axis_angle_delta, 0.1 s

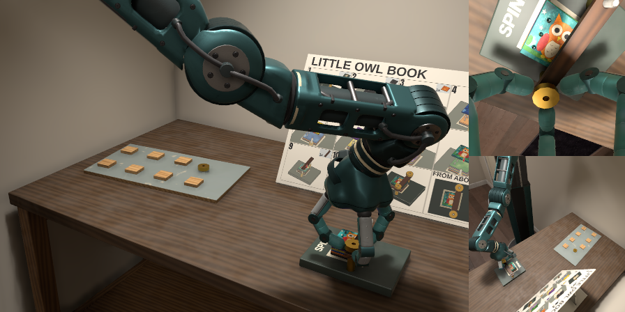R 470 -241 901, 5 -3 -100, 31 -95 4, 31, tips 0 -24 136, 21 12 136, -21 12 136. Base. Camera -104 -585 1330, 63 68 -39, 74 -67 2

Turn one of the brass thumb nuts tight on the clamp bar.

position: 0.0 0.1 0.1; rotation: -0.04 0.04 1.00 27.0; thumb: 0.0 0.1 -0.1; index: 0.0 0.0 -0.1; middle: -0.1 0.0 0.0
base: 0.0 0.0 0.0
